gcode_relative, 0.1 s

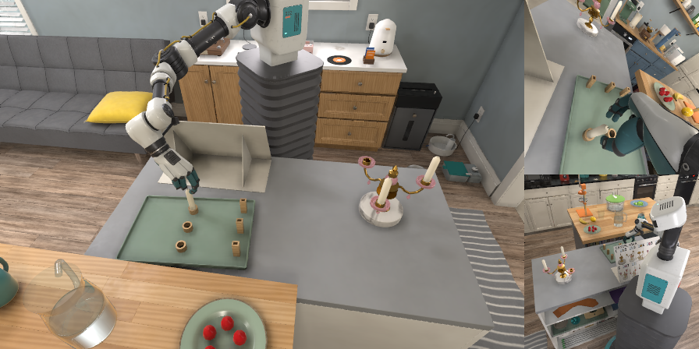R 391 -607 131, 0 0 -100, 87 48 0, 34, tips 15 22 125, 24 71 126, 6 72 125, -10 40 66, -22 39 59. Base. Camera 1110 -714 798, -65 34 -68, 49 87 -3

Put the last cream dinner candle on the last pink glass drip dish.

G91 G1 X-0.2 Y0.5 Z-8.6 A0.0 B0.0 C0.0 S34.8
